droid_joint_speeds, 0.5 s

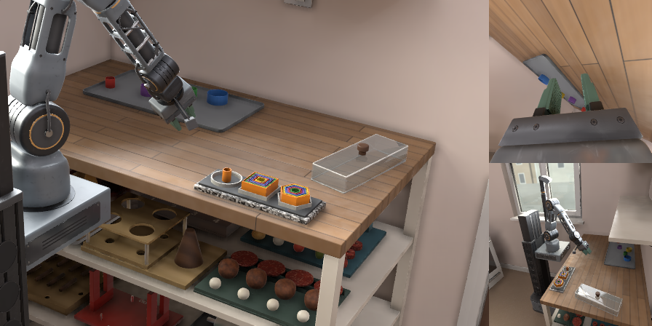R joints 21 7 136 84 16 11, 463 -100 85, 62 5 -79, -74 37 -56, 36. Torso joints 469. Base. Camera -1087 -1094 827, 80 42 -42, 49 -87 7

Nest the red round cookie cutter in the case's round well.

[-0.66, 0.24, -0.39, -1.73, -0.20, 1.07, 0.62, 0.000, 0.000, 0.000, 0.000]
